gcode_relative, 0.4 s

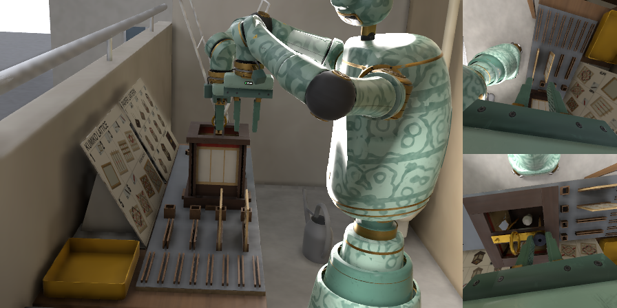R 476 16 1013, 0 0 -100, -15 99 0, 23. L 401 271 1080, 1 -1 -100, 100 4 1, 30. Base. Camera 397 1537 1415, 3 -95 -31, -100 -4 4

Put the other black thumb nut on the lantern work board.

T1 G91 G1 X-5.7 Y-2.0 Z29.5 A0.0 B0.0 C-7.8 S19.2
